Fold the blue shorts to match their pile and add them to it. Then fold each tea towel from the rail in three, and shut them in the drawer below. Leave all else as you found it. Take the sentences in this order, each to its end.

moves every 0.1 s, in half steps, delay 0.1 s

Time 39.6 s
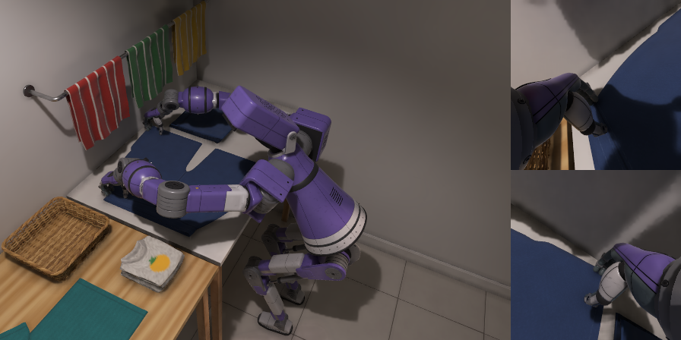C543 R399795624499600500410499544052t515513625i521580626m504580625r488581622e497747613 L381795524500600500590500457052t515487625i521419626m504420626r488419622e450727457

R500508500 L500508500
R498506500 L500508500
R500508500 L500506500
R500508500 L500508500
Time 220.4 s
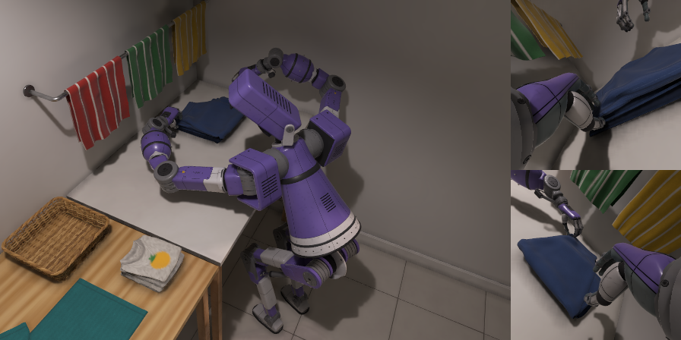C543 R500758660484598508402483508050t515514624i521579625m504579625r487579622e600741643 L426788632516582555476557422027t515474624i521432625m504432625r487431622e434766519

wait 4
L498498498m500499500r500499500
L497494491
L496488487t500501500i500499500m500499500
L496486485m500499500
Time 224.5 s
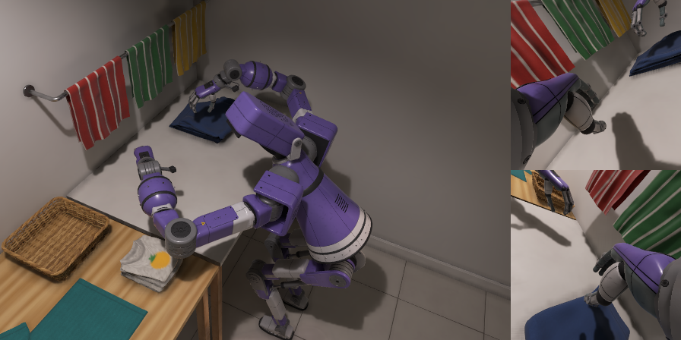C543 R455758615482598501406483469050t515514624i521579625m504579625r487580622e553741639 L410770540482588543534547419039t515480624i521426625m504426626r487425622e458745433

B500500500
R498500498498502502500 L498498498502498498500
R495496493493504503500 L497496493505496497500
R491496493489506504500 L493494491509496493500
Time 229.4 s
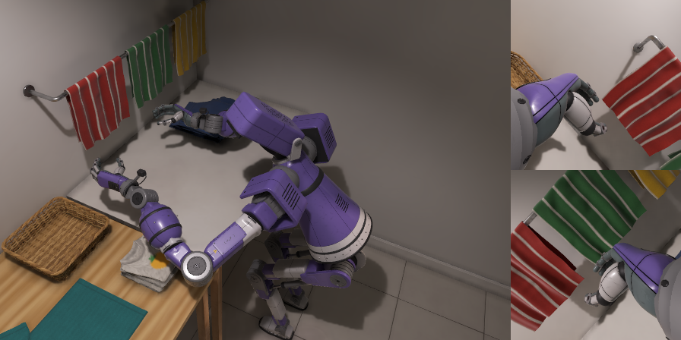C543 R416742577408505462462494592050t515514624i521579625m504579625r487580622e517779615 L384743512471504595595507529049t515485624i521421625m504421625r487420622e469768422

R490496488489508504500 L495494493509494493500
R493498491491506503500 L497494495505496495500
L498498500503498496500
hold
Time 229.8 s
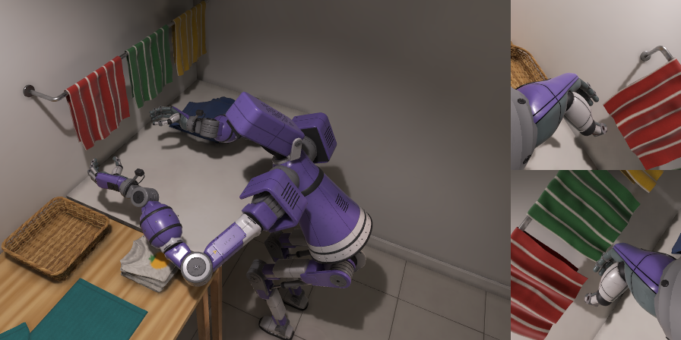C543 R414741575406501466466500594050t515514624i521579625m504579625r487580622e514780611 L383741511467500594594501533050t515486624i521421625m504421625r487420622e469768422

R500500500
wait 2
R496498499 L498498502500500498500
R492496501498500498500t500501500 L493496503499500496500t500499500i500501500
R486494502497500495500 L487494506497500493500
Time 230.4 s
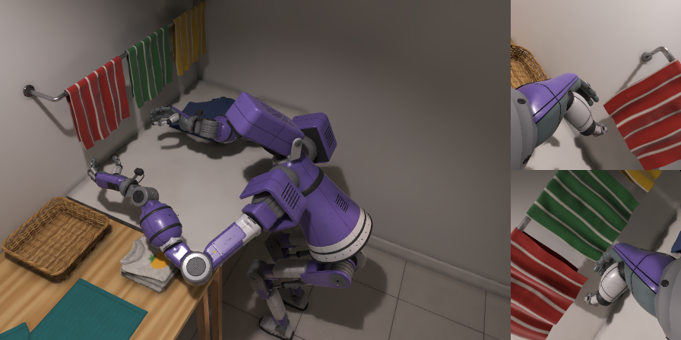C543 R413741575406500467467500594050t515514624i521579625m504579625r487580622e513780611 L382741511467500594594500533050t515486624i521421625m504421625r487420622e469768423

R481492503495500493500r500499500 L483490507495500493500r500501500
R477494503496500489500i500499500m500499500e483476495 L480490509495500491500m500501500
R475492502496500489500t500501500e483472495 L480488511496500489500t500499500
R475492502496500489500t500505500i500498500 L480488513494500489500t500495500i500503500m500502500
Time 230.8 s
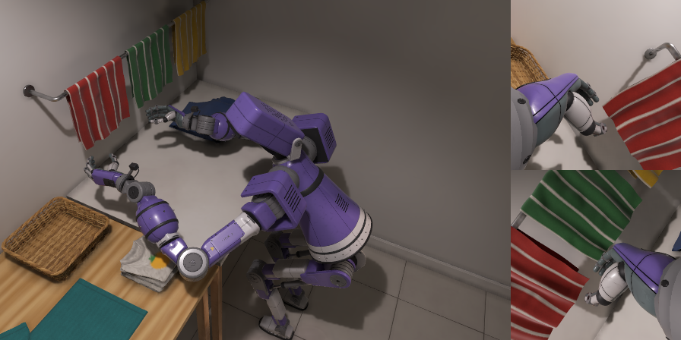C543 R409740576406504467467505594049t515515624i521579625m504579625r487579622e510777610 L379739513467504594594495533049t515485624i521421625m504421625r487421622e466766426

R473492502494500489500t500501500m500499500r500499500 L480490513494498489500t500499500i500502500r500501500
R473496502494500487500t500503500i500498500 L480494513494498489500t500496500i500502500m500502500
R473496502496500489500t500499500i501500500m500499500 L479494515494500489500t500501500i500499500m500501500
R473498502497500491500 L479496515495500491500m500499500
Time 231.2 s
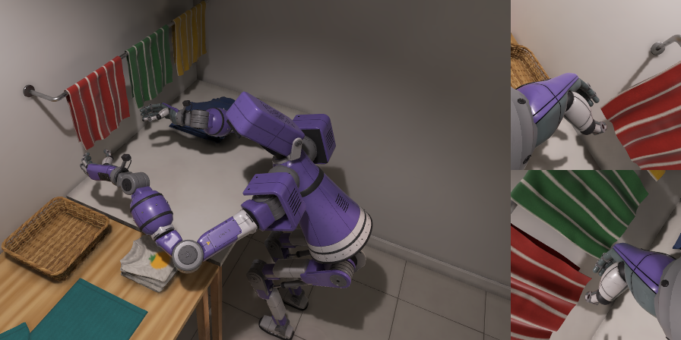C543 R403739576407512466467512594044t515518624i521577625m504578625r488578622e505771606 L374738516467512594593488534043t515482624i521424625m504423625r487422622e460762432

R474498500 L481498515m500499500
R474500500498500498500 L483500516498500498500
R474500498i499500500 L483500518
R472500498 L484500522
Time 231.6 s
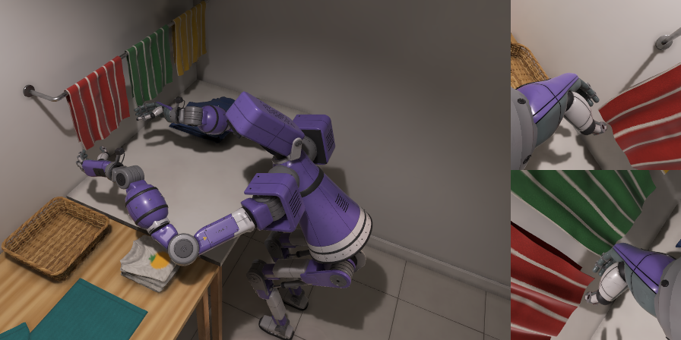C543 R397739576407514466468515593045t515517624i522577625m504577625r488578622e502769603 L370737519468515594593486534045t515483624i521423625m504423625r487422622e457762437

R472500498e488486488 L486502524
R474502498 L488500522i500501500
R476502498 L490502525
R476502496 L490502523e491496519
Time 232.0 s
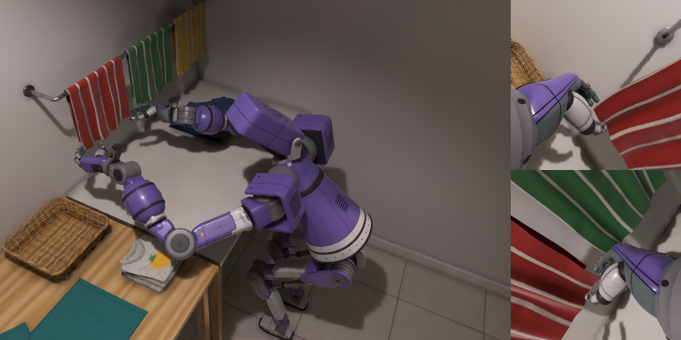C543 R392739576407514466468515593045t515517624i521577625m504577625r488578622e500767601 L368737524468515594593486534045t515483624i521423625m504423625r487422622e455762441

R478502497 L491504521
R484502498 L494500513
R490502498 L496502512
hold
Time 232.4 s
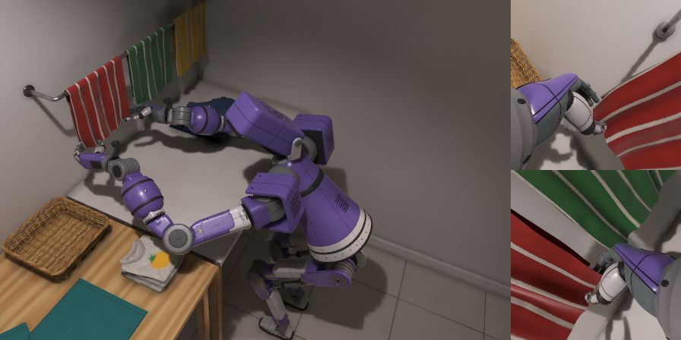C543 R387739575407514466468515593045t515517624i521577625m504577625r488578622e498765598 L366738528468515594593486534045t515483624i521423625m504423625r487422622e453762446

R498500500
hold
hold
hold
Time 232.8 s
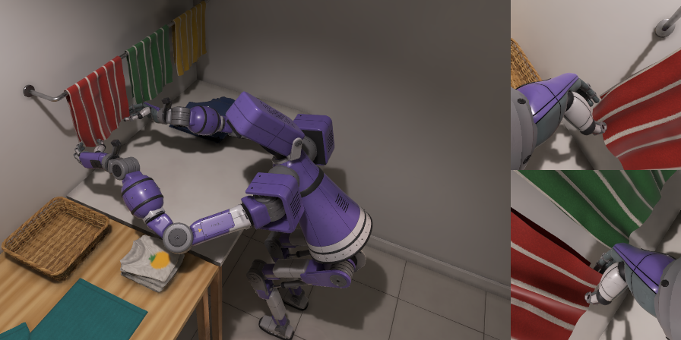C543 R387739575407514466468515593045t515517624i521577625m504577625r488578622e498765598 L366738529468515594593486534045t515483624i521423625m504423625r487422622e453762446

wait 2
L498500498t500503500i500497500m500498500r500498500
L497500495
L497500493502500500500t500507500i500493500m500493500r500494500
L497500493t500502500i500498500m500498500r500498500
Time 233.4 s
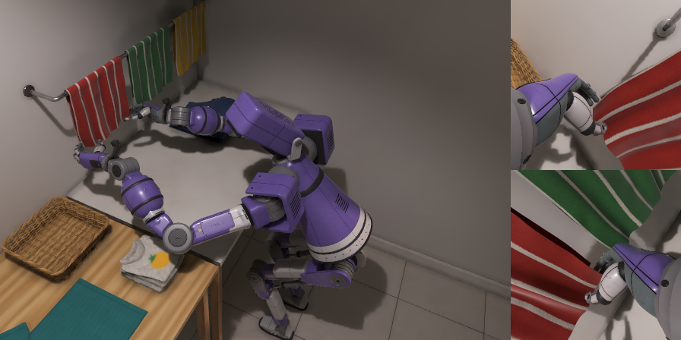C543 R387739575407514466468515593045t515517624i521577625m504577625r488578622e498765598 L365738528468515594593486534050t515485624i521421625m504421625r487420622e453762446

L497500493t500506500i500494500m500494500r500494500
L497500493t500502500i500498500m500498500r500498500
L497500493t500507500i500493500m500493500r500493500
L497500493500500498500t500508500i500493500m500493500r501493500
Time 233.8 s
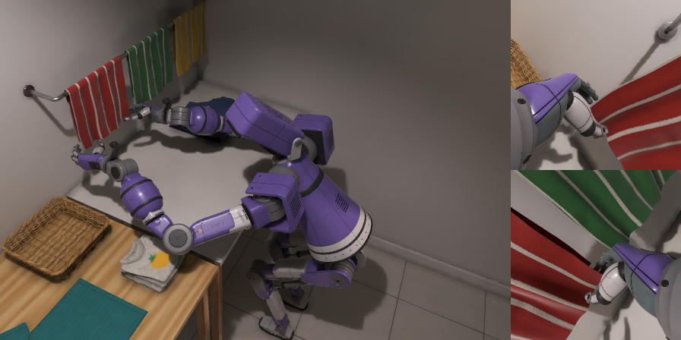C543 R387739575407514466468515593045t515517624i521577625m504577625r488578622e498765598 L365738527468514594593486534060t515491624i521415625m504415625r487415622e453762445

L496500497
L497500504
L499500508
L497500506
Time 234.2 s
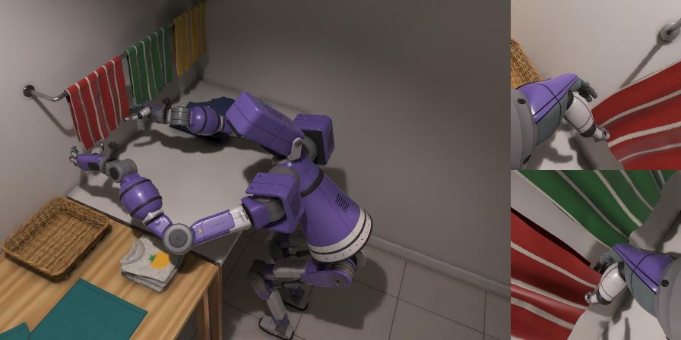C543 R387739575407514466468515593045t515517624i521577625m504577625r488578622e498765598 L364738526468514594593485534074t515498624i521409625m504409625r488408622e453762445

hold
L500500502
hold
hold
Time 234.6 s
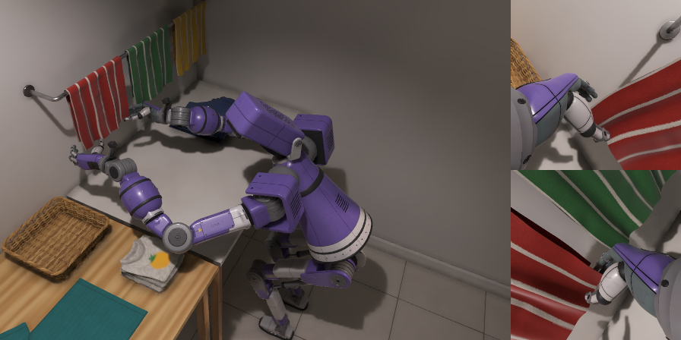C543 R387739575407514466468515593045t515517624i521577625m504577625r488578622e498765598 L364738527468514594593485534075t515498624i521409625m504409625r488408622e453762446

L500500502t500497500i500502500m500502500r500502500
L499502506t500493500i499503500r500504500
L499502508t500498500i500502500r500501500
R500500500500500498500 L499500508500500502500t500495500i500503500m500502500r500505500
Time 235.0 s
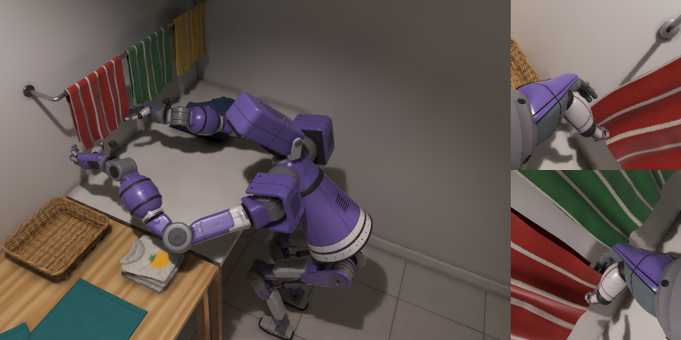C543 R387739575407514466468515593045t515517624i521577625m504577625r488578622e498765598 L364738528468514594593485534068t515494624i521411625m504410625r488411622e453762447

L499500508t501484499i500509500m500506499
R500500500 L501500506t500497500i500504500m500505500
L501500504t500491500i500506500m500504500
L500500502t499506500i500499500m500501500
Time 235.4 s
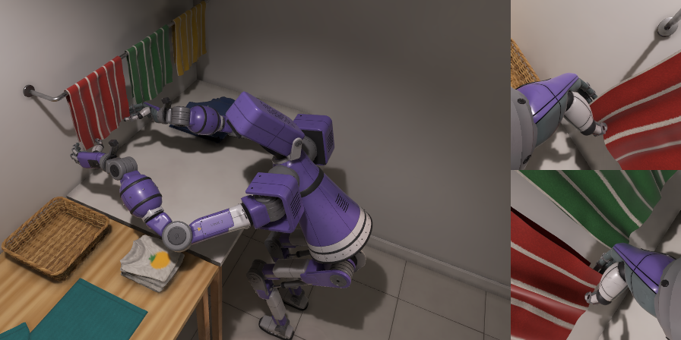C543 R387739575407515466468515594045t515517624i521577625m504577625r488578622e498765598 L364738530468514594593486534054t515486624i521417625m504416625r488415622e452762448

Lt500505500
Rt500502500i500498500m500498500r500497500 Lt500503500i500501500m500502500r499503500
Rt500504500i500499500m500499500 Li500501500
Rt501511499i500495500m500497500 Lr500502500
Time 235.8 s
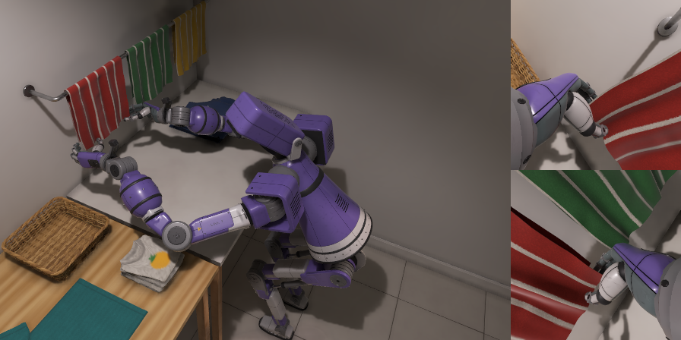C543 R387739575407515466468515593043t515518624i521576625m504576625r488576622e498765598 L364738530468514594593486534056t515489624i521418625m504417625r487416622e452762448

Rt500501500i500499500m500499500
Rt500506499i500495500m500497500r500498500 Lt500498500i500503500m500502500r500503500
Rt499497500i500499500 Lt500496500i500502500m500501500
Rt500502500m500499500 Lt501487499i500507500m500503500
Rt500496500 Lt500498500i500502500m500501500
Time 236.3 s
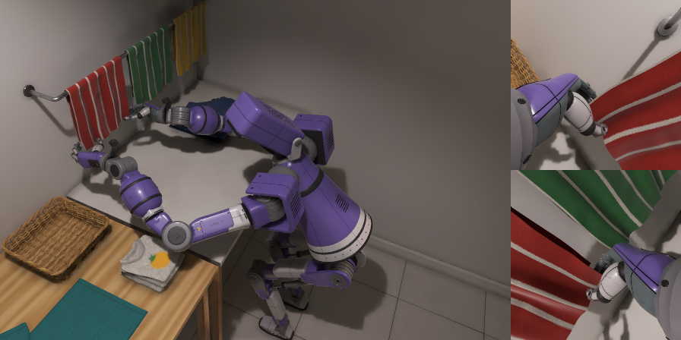C543 R387739575407515466468515594034t515524624i521572625m504573625r488574622e498765598 L364738530468514594593486534050t515485624i521420626m504419625r487420622e452762448

Rt500499500i500498500m500498500r500498500 Lt500492499i500506499m500504500r500503500
Rt500503500m500499500 L502500500t499503500i500501500
Rt500501500i500499500m500499500
Rt500504500i500498500m500499500
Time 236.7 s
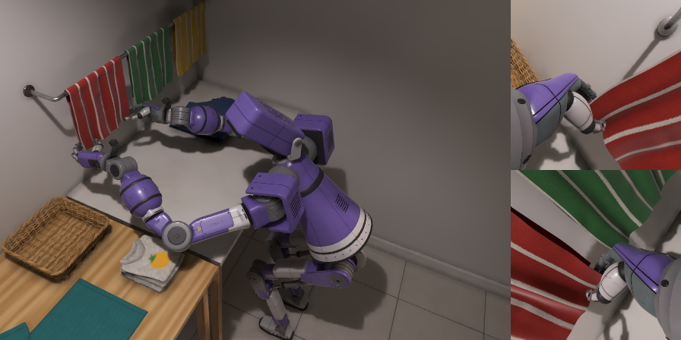C543 R387739575407515466468515594033t515523624i521571625m504572625r488572622e498765598 L364738530468514594593486534039t515479624i521426625m504423625r487422622e452762448

Rt501511498i500494499m500496499 Li500499500
Rt500498500i500501500m500500501r500498500 Lt500499500i500501500r500503500
Rt500504499i500497500m500498500 Lt501493499i500505499m500502499
Rt499495502i501501501m500499501 Lt500498500i500502500m500502500
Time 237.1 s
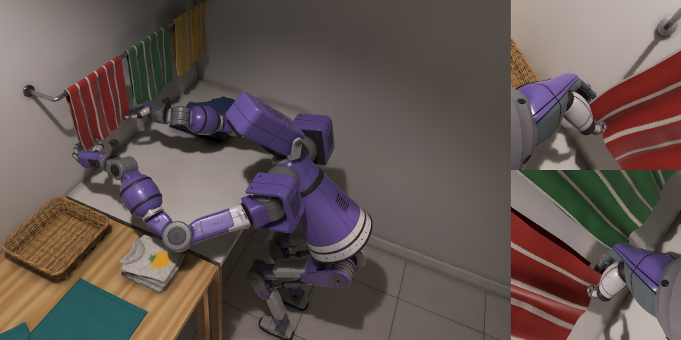C543 R387739575407515466468515593026t516528623i521569625m504570625r488571622e498765598 L364738530468514594593486534042t515482624i521425625m504424625r487424622e452762448

Rt500502500i500499500m500499500 Lt500495500i500503500
Rt500497501i500501500 Lt501488498i500507499m500504500
Rt500498500 Lt500500501i500501500m500500501
Rt499500500i500499500m500499500r500497500 Lt500495500i500504500m500503500r500507500
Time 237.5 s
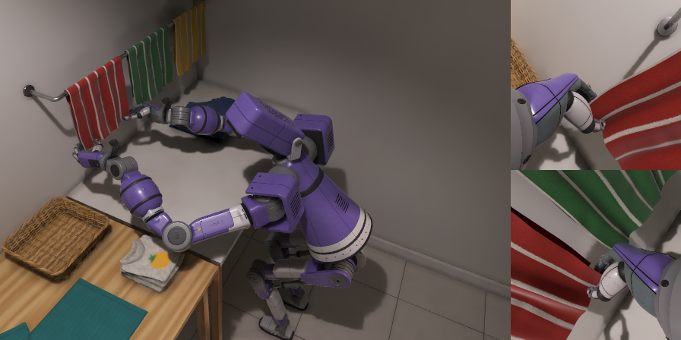C543 R387739575407515466468515593026t515527624i521568625m504569625r488570622e498765598 L364738530468514594593486534028t516472623i521431625m504427625r487426622e452762448

Rt500507499i500496500m500498500 Lt499505501i500498501r500503500
Rt500501500i501500500m500499500
Rt501507498i500497499m500497499 Lm500501500
Rt500499501i500499500m500498500r500498500 Lt500501500i500501500m500499500r500502500
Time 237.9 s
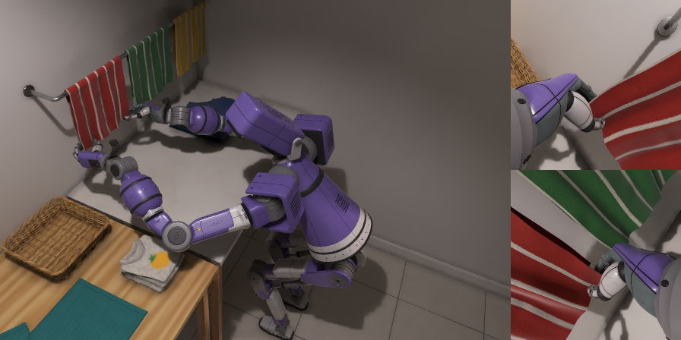C543 R387739575407515466468515593022t515530624i521566625m504568625r488567622e498765598 L364738530468514594593486534030t515475624i521430626m504429625r487429622e452762448

Rt500502500m500499500 L502500498t501494499i500505499m500501500
Rt501509498i500495499m500497499 Lt500498500i500502500m500502500
Rt500498500i500500501m500499500 Lt500496500i500503500m500501500r500505500
Lt501489497i500506498m500503499
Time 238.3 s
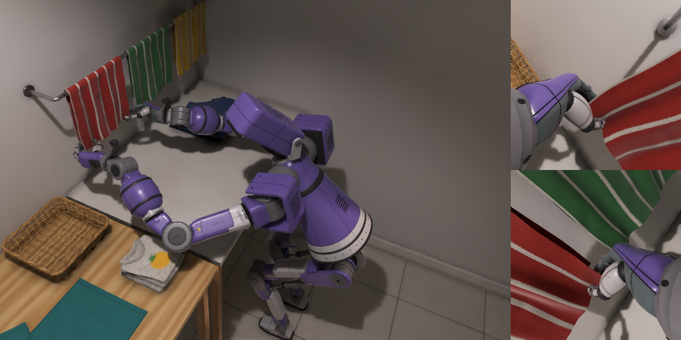C543 R387739575407515466468515593016t516533623i521564625m504565625r488565622e498765598 L364738529468514594593486534026t515473624i521433625m504430625r487431622e452762448

Ri500502501 Lt500500501i500501500m500501500r500501500
Rt500498500i500498499r500498500 Lt500496499i500503499m500503500r500503500
Rt500506499i500495499m500499500 Lt501489496i500507498m500505499
Rt500501501i500499500m500498500 Lt502480493i499512496m500507498r500504500
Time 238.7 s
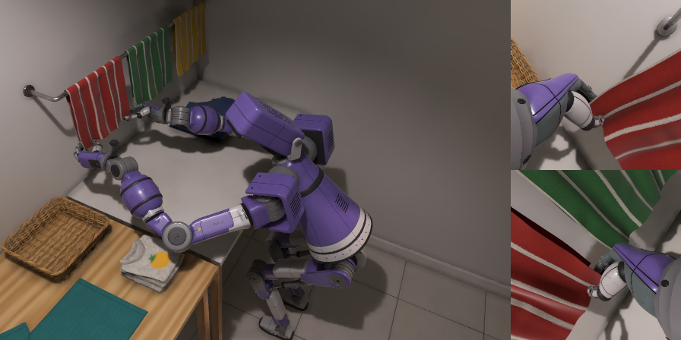C543 R387739575407515466468515593020t515529624i521564625m504565625r488565622e498765598 L364738529468514594593486534020t515469624i521436625m504432625r487435622e452762448

Rt500503500i500498500m500499500r500496500 Lt499506502i500496502m500500501r500498500
Rt501511497i500493498m500496499r500495500 Lt499508503i500495502m500499501r500501500
Rt500499500i500501500m500499500r500501500 Lt500501501i500500501m500501500r500503500
Rt500497501i500502500m500501500r500499500 Lt501488497i500507498m500504499
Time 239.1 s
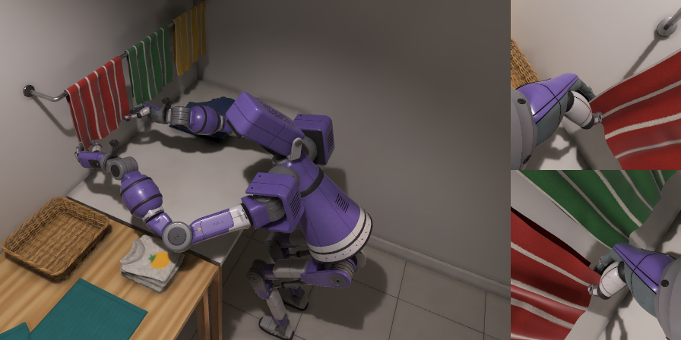C543 R387739575407515466468515593011t516535623i521559625m504563625r488560622e498765598 L364738529468514594593486534013t515465623i521438625m504435625r487436622e452762448

Rt500499500i500500501m500500501r500497500 Lt499504502i500499501m500501501r500499499
Rt500499501i500500501m500498501r500500499 Lt499505502i500498501m500499501r500501499
Rt500503500i500499500m500499500r500498500 Lt500500501i500501500m500501500r500503500
Rt501511497i500494498m500496498r500501500 Lt501488496i500507498m500504499r500504500
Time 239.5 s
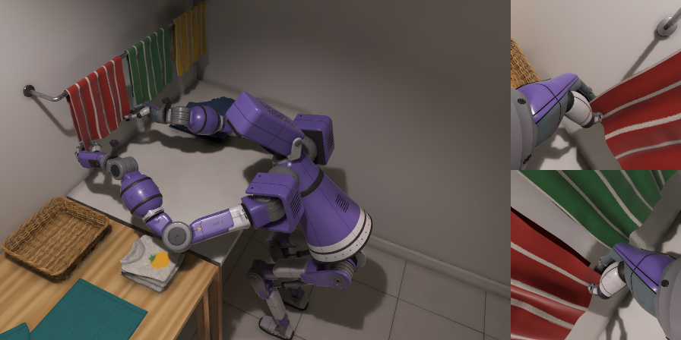C543 R387739575407515466468515594011t516535623i521560625m504562626r488559622e498765598 L364738529468514594593486534010t515464623i521440625m504437625r487439621e452762448

Rt499500500i500499500m500499500 Lt500503501i500500501m500502500r500499500
Rt500505498i500496499m500497499r500496500 Lt500503501i500498501m500499500r500501500
Rt499495502i500502501m500500501r500499500 Lt500498500i500501500m500501500r500502500
Rt500500501i500499500m500499500r500496500 Lt501492498i500504499
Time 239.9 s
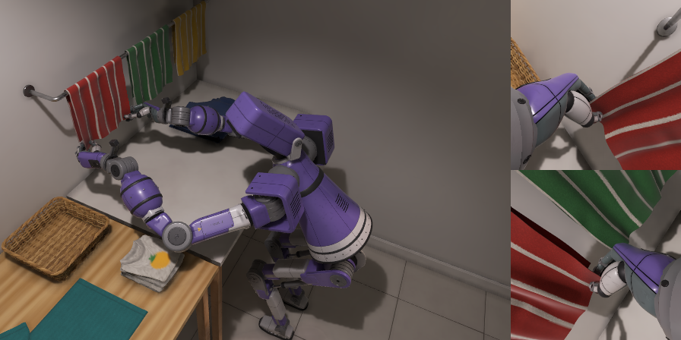C543 R387739575407515466468515593003t515540622i521556624m504559625r488557622e498765598 L364738529468514594593486534007t515462623i521442625m504439625r487442622e452762448

Rt501505499i500497499m500498500 Lt500505501i500498500m500501500r500497500
Rt500499500i500501500m500499500r500499500 Lt499505502i500499501m500503501r500499500
Rt500506498i500497499m500498499r500498500 L502500500t500498499i500502499m500501500r500503500
Rt501512496i499493498m500496499r500498500 Lt501486495i500508497m500503498
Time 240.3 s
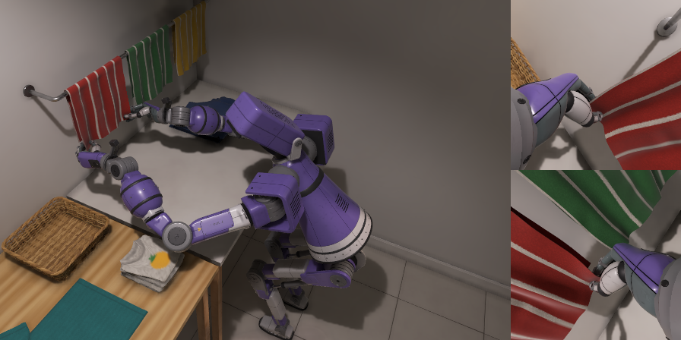C543 R387739575407515466468515593001t516540623i521556624m504558625r488555622e498765598 L364738529468514594593486534006t515463624i521442625m504441625r487441622e452762448

Rt502516494i499491497m500495498 Lt502482493i500510496m500503498r500504500
Rt502513495 Lt501488496i500507498
Rt503522490i499485494m501495498r500498500 Lt503481492i499512496m500504499
Rt505527485i499482492m501493497 Lt504474486i498518492m500506497
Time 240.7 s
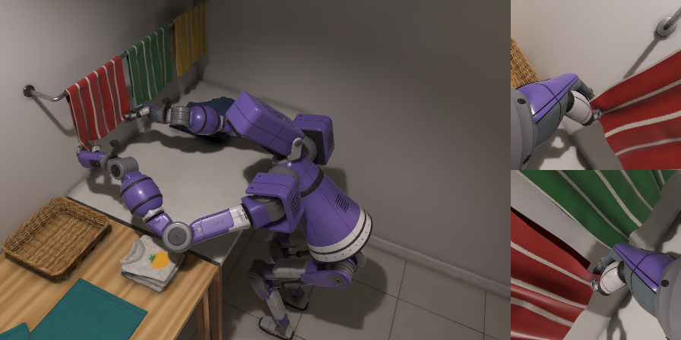C543 R387739575407515466468515593000t515543622i521555625m504554624r488553622e498765598 L364738530468514594593486534000t515455622i522444625m504444623r487446622e452762447

Rt505528485i499481492 Lt504473485
Rm500492497 Li500519491m501506497r500501500
Ri499481491r500499500
Rt505527485i497481491m500491496 Lm501506498
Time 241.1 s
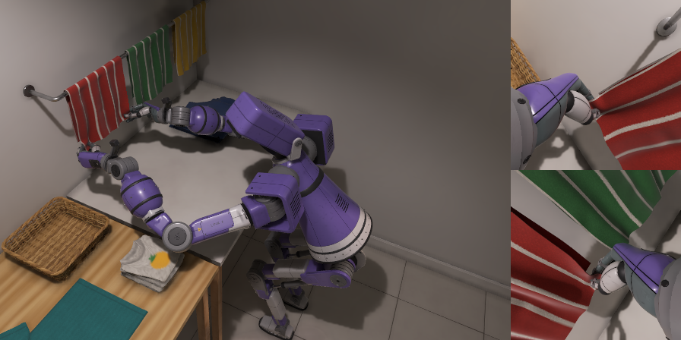C543 R387739575407515466468515593000t515546622i522554625m504554624r488551622e498765598 L364738530468514594593486534000t513454621i517444624m503445623r487447622e452762447

Ri497480491r500498500
hold
Lt507474485
Rt504527485 Li503520491
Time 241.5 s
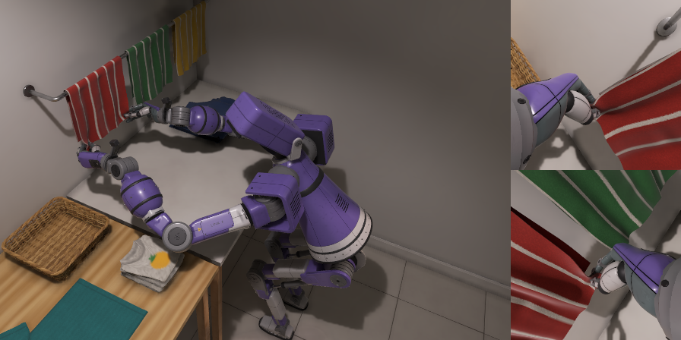C543 R387739575407515466468515593000t515547622i522554625m504551623r488549622e498765598 L364738530468514594593486534000t513454621i517444624m504445623r487447622e452762447

hold
hold
hold
Ri498479490
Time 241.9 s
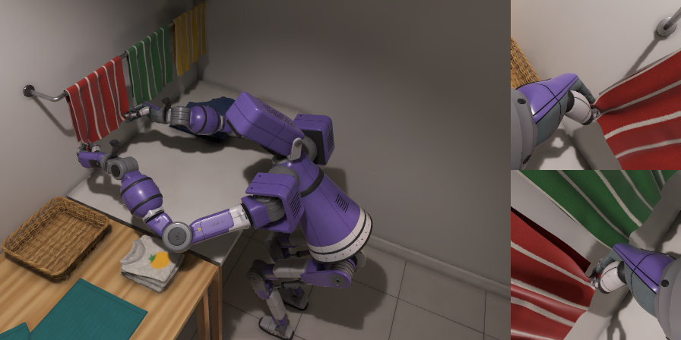C543 R387739575407515466468515593000t515547622i521554625m503551623r488549622e498765598 L364738530468514594593486534000t513454621i517444624m504446623r487447622e452762447

R502498500m501493497 L502498498
R506494499 L507496497
R513490496500498502500 L511492494500502500500
R519484495500494502500 L518486491500506500500
R523482495500494502500 L522482487502508500500
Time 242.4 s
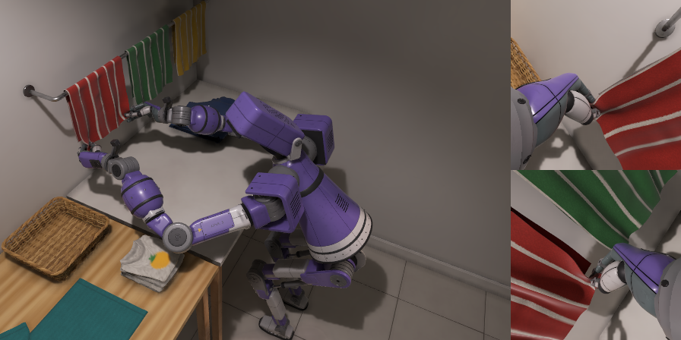C543 R388738574407514465467515593000t515547622i522554625m504551624r488549622e498765598 L366737529468514594593486534000t513454621i517444624m504446623r487447622e453762446

R525480494500494502500 L525480484502508502500
R526480490500494502500e511496520 L525482486502506502500
R526478492499492504500 L525480486502506500500e510488473
R526478492499492504500 L525482486502508500500
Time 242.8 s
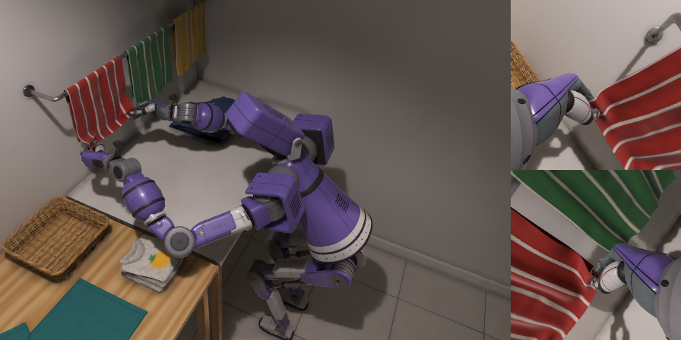C543 R393734573409513461463514592000t515547622i522554625m504551624r488549622e500765602 L371733526473513595595486529000t513454621i517444624m504446623r487447622e455761441

R525478494500494502500 L525482486502508502500
R521482493500494502500 L520486487502506500500
R517486495 L516488490502504500500
R510492498500496500500 L509492493
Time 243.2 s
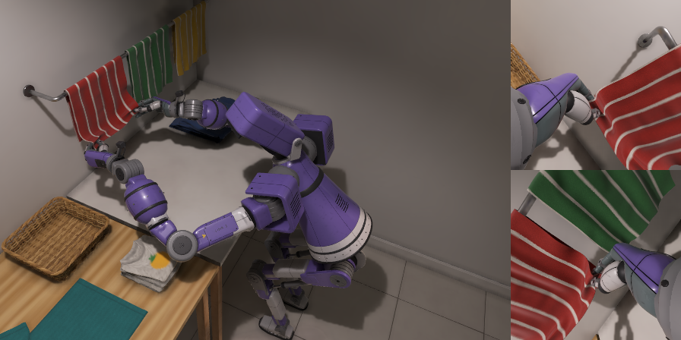C543 R399730571411511456458514590000t515547622i522554625m504551624r488549622e502765605 L376730523478511597596486524000t513454621i517444625m504445623r487447622e457759436

R504496499500498500500r500499500 L504496499500502500500
hold
hold
L500500500
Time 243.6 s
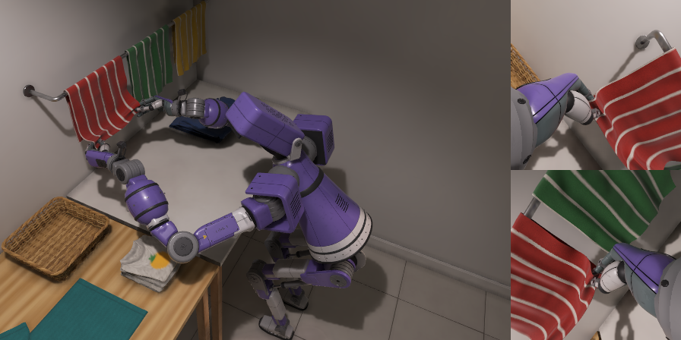C543 R400728571411510455457514589000t515547622i522554625m504551624r488548622e502765606 L377729522479511597596486523000t513454621i517444625m504445623r487447622e457759435

R502498498 L502496498
R504490499 L504490499
R509480497 L507482497
R511474496500498500500 L511474496500502500500
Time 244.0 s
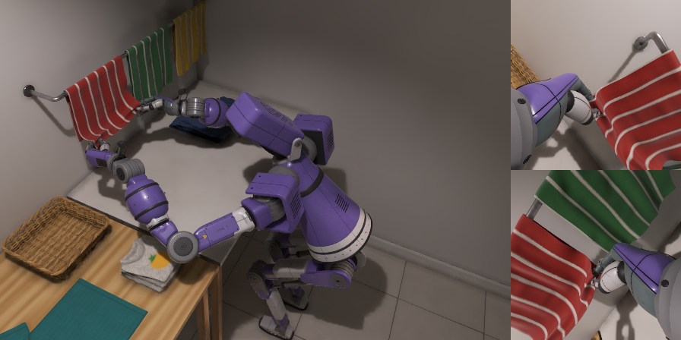C543 R401727570411510455457514589000t515547622i522554625m504551624r488548622e502764606 L378727522479511597596486523000t513454621i517444625m504445623r487447622e457758435

R515464494 L515464492
R519456493500498500500e499474506 L518456491500502500500
R522450491500498500500e497466506 L522450491500502500500
R523446494500498500500e497464504 L524444492500504500500
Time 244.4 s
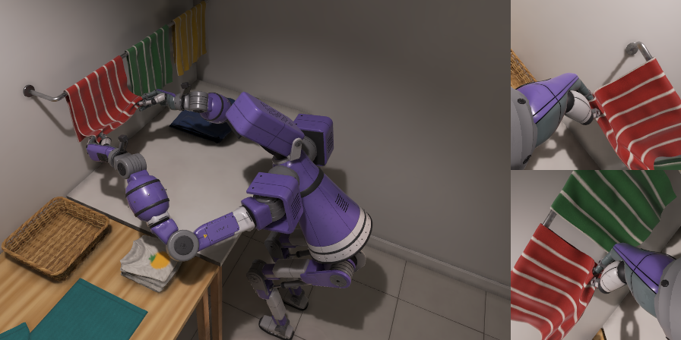C543 R405718569412510454455514588000t515547622i522554625m504551624r488548622e501758606 L382718520480511597597486521000t513454621i517444625m504445623r487447622e457755435

R525442494500496500500e498468502 L524442492
R526440492e496464499 L526440492
R526442492500498500500e496460499 L526442492500502500500
R527442494500498500500 L526440492502504500500
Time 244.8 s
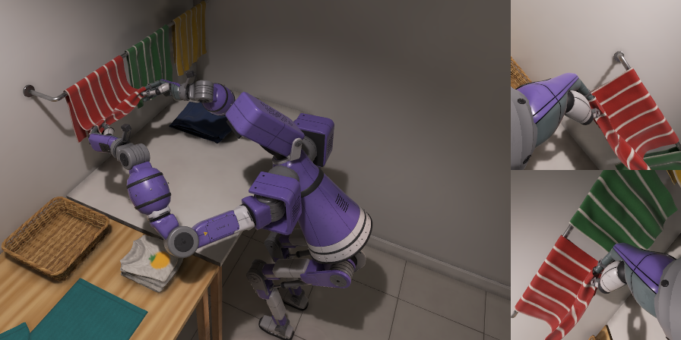C543 R410706567413510452453514587000t515547622i522554625m504551624r488548622e501751606 L387705519482511598597486519000t513454621i517444625m504445623r487447622e457750436

R527440494500496500500 L526440492502504500500
R525442494 L525442494500504500500e499468504
R527440494498498500500 L527440494
R527442494498498500500 L527442494500502500500
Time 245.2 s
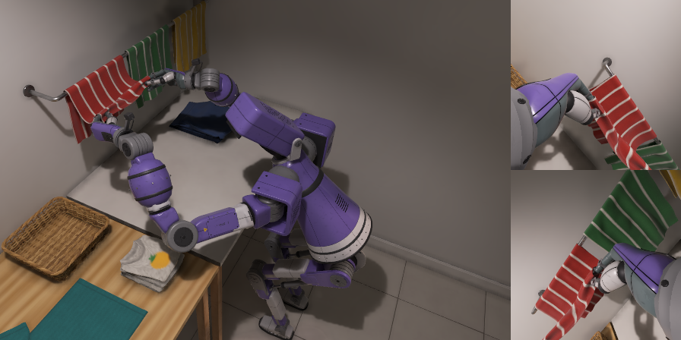C543 R416693566414510450452514586000t515547622i522554625m504551624r488548622e500742605 L393693517485510598598486517000t513454621i517444625m504445623r487447622e456743437

R527442494500496500500 L527442494500502500500
R527442496 L527442496500504500500
R527442496500498502500e506454499 L527442496
R529442496500498502500 L527442496502502500500
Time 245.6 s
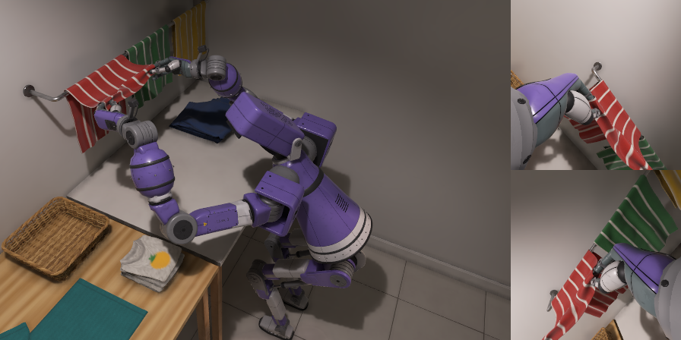C543 R422680565415510448450514585000t515547622i522554625m504551624r488548622e501733604 L399680516487510599598486515000t513454621i517444625m504445623r487447622e455736440

R529444498500496500500 L527444496502502500500
R527444498e516452500 L527446498
R522452499500498500500e521452505 L522454499500502500500
R520460501e518460503 L520460499500502500500
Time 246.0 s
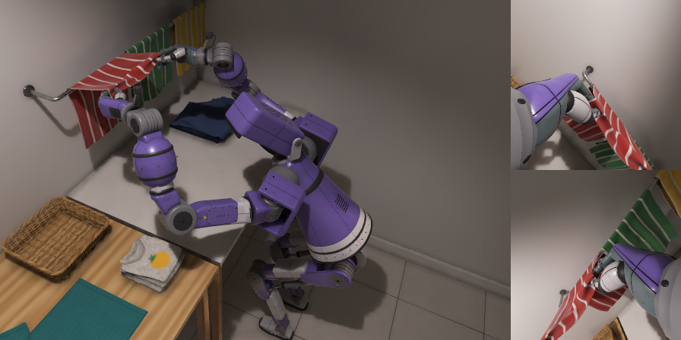C543 R427669564416510447448514584000t515547622i522554625m504551624r488548622e504723604 L404669515488509599598486513000t513454621i517444625m504446623r487447622e455729444

R516468500 L516468500
R512476500498498500500 L510476500
R508484499 L506484501
hold
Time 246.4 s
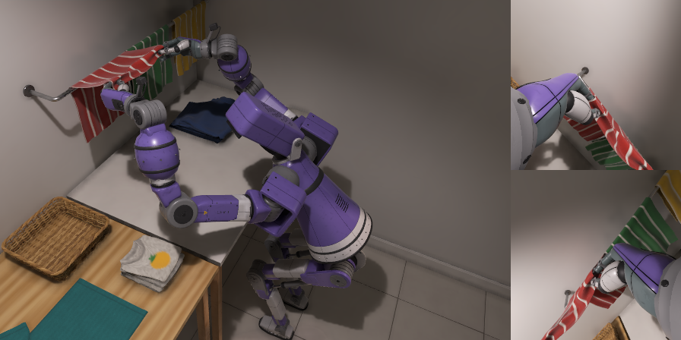C543 R430664564416509446447515584000t515547622i522554625m504551624r488548622e505720603 L407664515489509599598486513000t513454621i517444625m504446623r487447622e455726446

hold
L500500498
L500500498500502500500
hold
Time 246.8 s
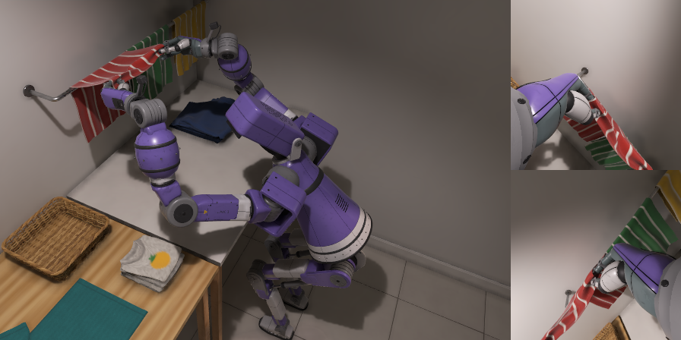C543 R430664564417509446447515584000t515547622i522554625m504551624r488548622e506719603 L407663515489510599598486512000t513454621i517444625m504446623r487447622e455725446

hold
hold
hold
hold
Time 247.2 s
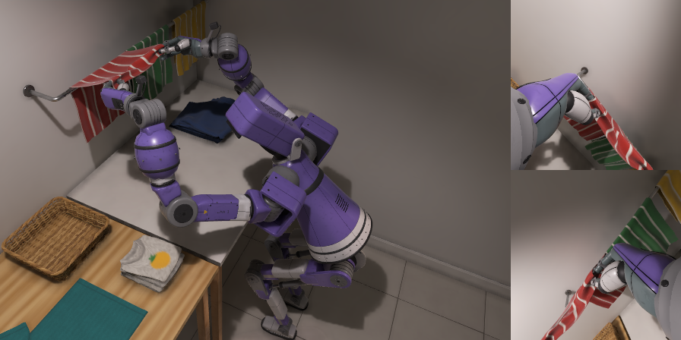C543 R430664564417509446447515584000t515547622i522554625m504551624r488548622e506719603 L407663515489510599598486512000t513454621i517444625m504445623r487447622e455725446

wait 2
B497500500
B488501500
R502500500 B473503499
L509496495 B459505499
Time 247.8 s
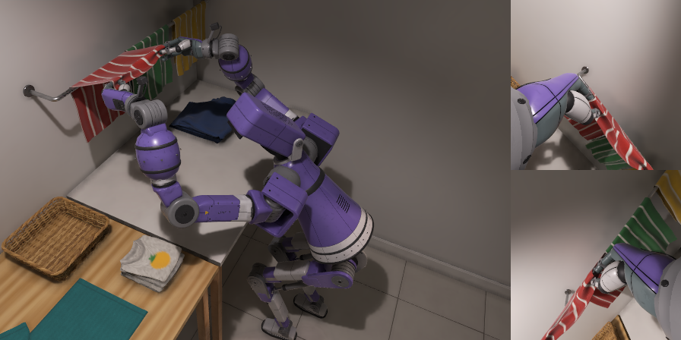C543 R432664563417509446447515584000t515547622i522554625m504551624r488548622e507719602 L409664514489510599598485512000t513454621i517444625m504445623r487447622e457725445

B449506499
B442507499
R500500500 B440507499
B444507499
